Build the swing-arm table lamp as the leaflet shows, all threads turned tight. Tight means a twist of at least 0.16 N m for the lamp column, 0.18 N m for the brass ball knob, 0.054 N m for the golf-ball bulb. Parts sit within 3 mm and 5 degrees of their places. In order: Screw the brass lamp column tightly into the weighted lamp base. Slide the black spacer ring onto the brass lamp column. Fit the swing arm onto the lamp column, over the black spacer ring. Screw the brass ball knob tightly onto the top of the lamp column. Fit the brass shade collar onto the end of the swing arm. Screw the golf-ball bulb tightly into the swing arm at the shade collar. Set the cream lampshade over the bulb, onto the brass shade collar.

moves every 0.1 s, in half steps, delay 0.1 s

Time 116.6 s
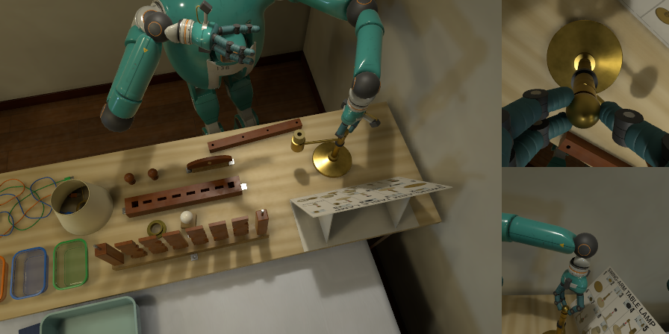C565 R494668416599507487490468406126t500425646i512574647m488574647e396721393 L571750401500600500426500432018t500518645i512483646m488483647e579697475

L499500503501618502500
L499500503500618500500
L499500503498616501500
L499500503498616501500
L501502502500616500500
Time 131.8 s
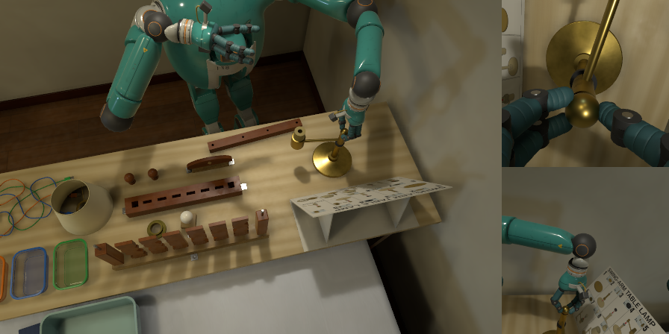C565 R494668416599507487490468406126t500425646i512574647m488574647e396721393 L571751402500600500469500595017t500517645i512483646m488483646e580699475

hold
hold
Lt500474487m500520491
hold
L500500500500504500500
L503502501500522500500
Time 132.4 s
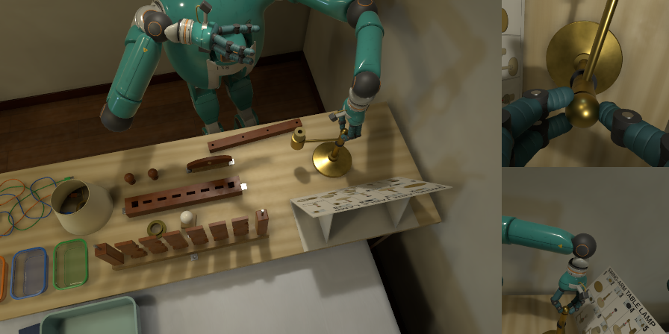C565 R494668416599507487490468406126t500425646i512574647m488574647e396721393 L571751402500600500468500595017t500517645i512483646m488483646e580699475

L503502501500540500500
L503502501500546500500
L504502500500542500500
L504502500500526500500
L503502501
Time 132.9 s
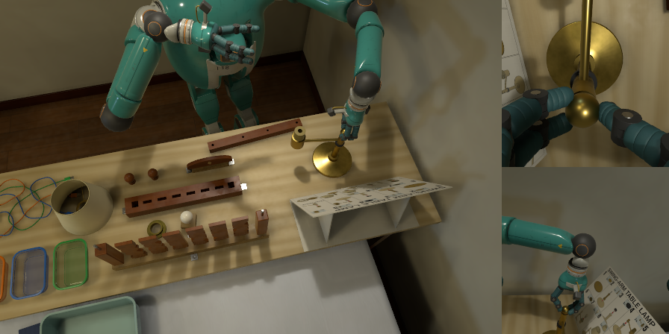C565 R494668416599507487490468406126t500425646i512574647m488574647e396721394 L571751402499600500498500600017t500517645i512483646m488483646e580700476

hold
hold
R491514491504504505500t500508500i500492500m500492500 Lt500486495i500512496m500510496
R479528479511508508500t500512500i500488500m500488500 L503500501t500499500i500501500m500501500
R466544467515510513500t500511500i500489500m500489500 L503498501t500502500i500499500m500499500
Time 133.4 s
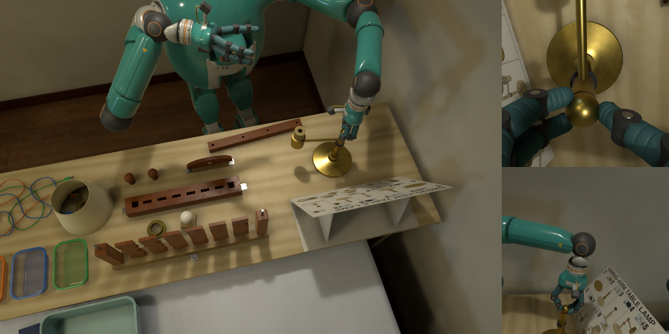C565 R493669415599509486489469406126t500427646i512572647m488572647e395721394 L571751402499600500502500600017t500517645i512483646m488483646e580700476

R457558461521514516500t500509499i500490499m500490499 L503496501t500503500i500498500m500498500
R448570452526520521500t500507500i500489500m500489500 L502488499t500503500i500497500m500497500
R440578445527522523500t500506500i500489500m500489500 L502478499498498501500t500508500i500493500m500492500
R436582442528524522500t500506500i500488500m500488500 L506466499494490501500t500516500i500484499m500484500
R436584442528528522500t500507500i500489500m500489500 L517458498489478501500t500516500i500484500m500484501
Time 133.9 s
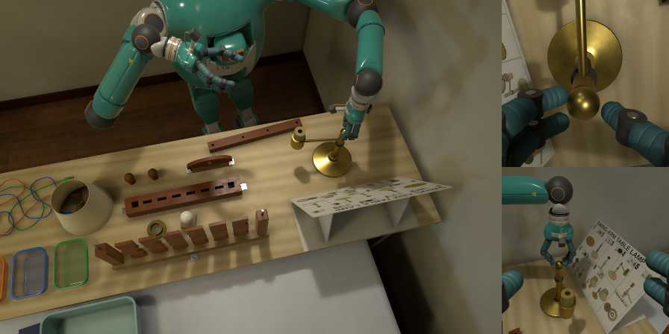C565 R478688401592530474476488404091t500443646i512551647m488551647e376728402 L572747402499600499501501600031t500525645i512476647m488477646e580698476

R438584441527530523500t500507500i500489500m500489500 L531456496481464502500m500488500
R438584441527530523500t500508500i500495500m500495500e454520533 L548460493474454506500m500494500
R437582439526530521500t500509500i500495500m500495500 L562472490469444508500
R437582439523532520500t500509500i500496500m500496500 L573486489464436513500t500501500
R438584441521534521500t500504500i500499500m500499500 L577498489462434518500t500501500
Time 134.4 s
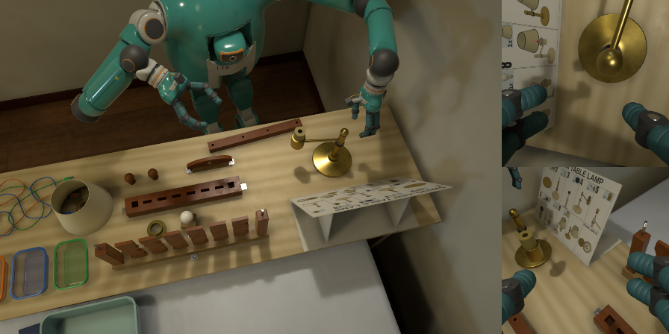C565 R461711385575554461452504413068t500455646i512540647m488540647e363733411 L584737399499597476460522589059t500538645i512462647m488463647e588696488

R438584441520534519500t500506499i500492499m500492499 L581500488460434524500
R438584441519536517500t500503500i500499500m500499500 L581502488460436528500
R436584440519538517500t500508499i500494499m500494499 L581504488460438533500
R436584440518538518500t500501500i500502500m500502500 L580504486460442537500
R438584441515538517500 L578502487461446539500
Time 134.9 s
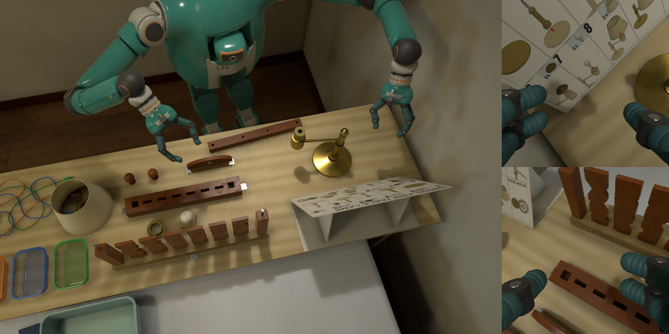C565 R445732370552571453427509432056t500462645i512535646m488535646e357735417 L603737395500584446416530545060t500539645i512462647m488462647e594701500

R440584440512538516500 L572502488465452539500
R440584440510540517500t500499500 L562502490470460534500
R441586442510540517500 L548502493475470527500
R441586442508540516500 L535500494481480520500
R445588442505540515500 L518500496489490510500
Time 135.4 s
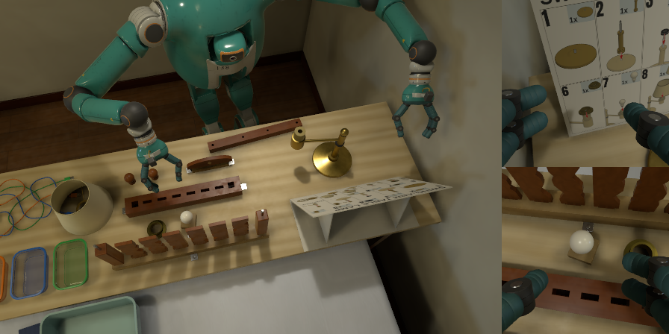C565 R428755354523583450407503463058t500462645i512536646m488536646e356737419 L621737392502565424400505501060t500539645i512462647m488462647e596709507

R449586445505538515500
R459578451503532512500 L500500500500500500500
R469566459501526511500 L500500500
R481550474499518507500
R490534483500510504500
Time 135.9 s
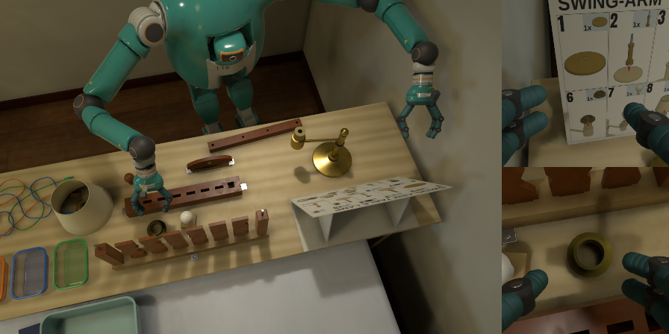C565 R414777340496587450400492495058t500462645i512537646m488537646e362744417 L623737391503561421400500496060t500539645i512462647m488462647e596710507

R496516491
R499504498
hold
hold
R503512492
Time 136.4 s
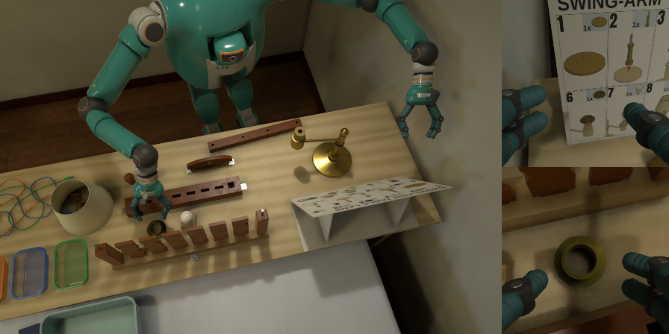C565 R413782338492587451400490499058t500462645i512537646m488537646e364746417 L623737391503561421400500496060t500539645i512462647m488462647e596710507

R504526485
R504540480
R501546479
R500546482
R498540486e509510500
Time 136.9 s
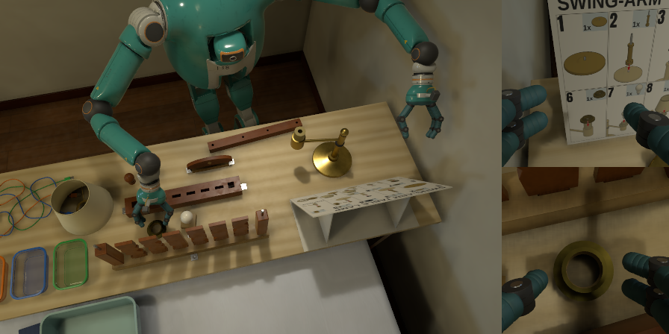C565 R413789334492587451400490499058t500462645i512537646m488537646e367749416 L623737391503561421400500496060t500539645i512462647m488462647e596710507

R498528487e504506500
R498518492e504504500
Re503504501
R499502498
R500502500500502500500
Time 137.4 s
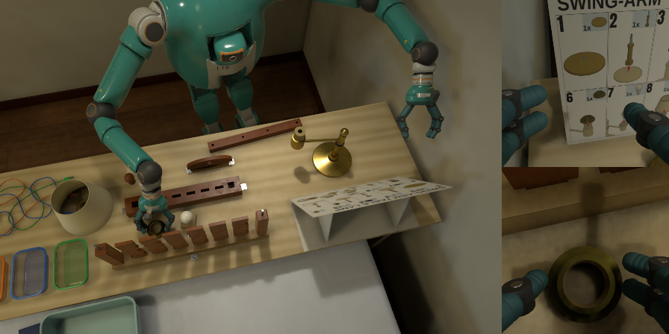C565 R413796331492587451400490499058t500462645i512537646m488537646e369751416 L623737391503561421400500496060t500539645i512462647m488462647e596710507

R500500500
hold
Rt500509500m500492500
Rt500505502m500496502
Rt500505502m500496502
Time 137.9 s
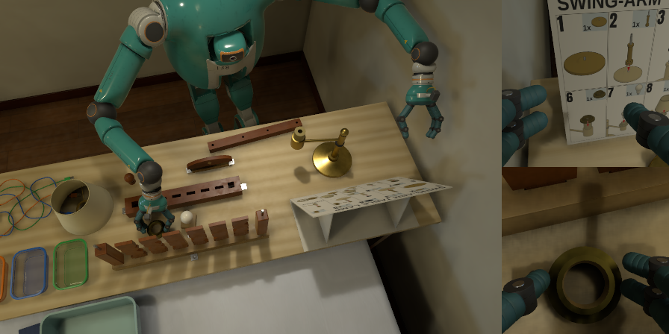C565 R413796331492587451400490500051t500467646i512537646m488532647e369752416 L623737391503561421400500496060t500539645i512462647m488462647e596710507

Rt500506502m500495502
Rt500508501
Rt500509500m500494500
Rt500510499m500493500
Rt500511499
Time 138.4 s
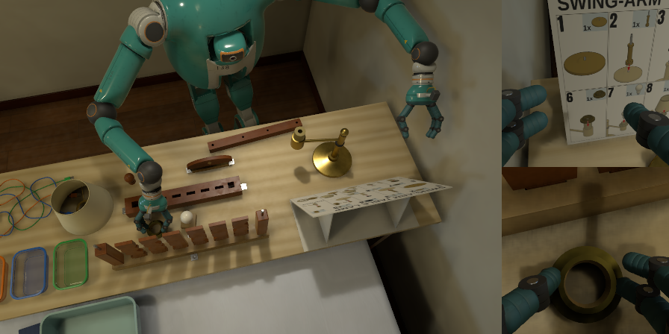C565 R413796331492587451400490500044t500473648i512537646m488531649e369752416 L623737391503561421400500496060t500539645i512462647m488462647e596710507

hold
Rt500508499m500489499
hold
hold
R500488500500498500500
R501470502
